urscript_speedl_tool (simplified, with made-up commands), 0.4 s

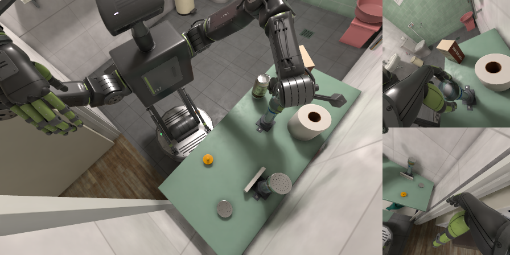R -319 293 200, 0 100 0, 53 0 -85, 96, tips 15 -12 123, 21 106 124, 4 106 125, -13 107 122, -28 104 102. L 239 553 325, 0 100 0, -33 0 -95, 64, tips 15 -7 125, 24 -86 126, 6 -86 126, -10 -40 66, -21 -39 60. Camera 743, -12 91 40, 99 14 0

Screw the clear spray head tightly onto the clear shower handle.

right: speedl(in_tool([0.000, -0.001, 0.000, 0.00, 0.00, 0.00]), a=5)
right: rq_move(0)
right: set_thumb([0.000, 0.000, 0.000])
right: set_index([0.000, 0.000, 0.000])
right: set_middle([0.000, 0.000, 0.000])
right: set_ring([0.000, 0.000, 0.000])
right: set_little([0.000, 0.000, 0.000])
left: speedl(in_tool([0.000, -0.002, 0.002, 0.00, 0.00, 0.00]), a=5)
left: rq_move(84)
left: set_thumb([0.000, 0.000, 0.000])
left: set_index([0.000, 0.000, 0.000])
left: set_middle([0.000, 0.000, 0.000])
left: set_ring([0.000, 0.000, 0.000])
left: set_little([0.000, 0.000, 0.000])
